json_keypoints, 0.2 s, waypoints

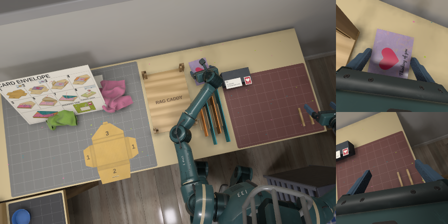R 537 -292 991, 65 14 -75, 21 -98 0, 110. L 705 245 816, 50 23 -83, 42 -91 0, 99. Base. Camera 246 374 2092, 16 2 -99, 12 -99 0
{"right": {"points": [458.5, -308.8, 1080.5, 523.4, -228.8, 990.9, 550.2, -356.0, 991.1]}, "left": {"points": [645.3, 217.3, 915.7, 730.3, 191.1, 815.5, 680.2, 299.1, 815.5]}, "base": [0.0, 0.0, 0.000]}

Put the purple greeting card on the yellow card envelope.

{"right": {"points": [459.4, -308.5, 1080.1, 524.1, -228.6, 990.4, 551.0, -355.8, 990.7]}, "left": {"points": [646.9, 217.6, 913.1, 728.2, 197.9, 812.4, 684.2, 292.9, 812.7]}, "base": [-0.1, 0.2, 0.000]}
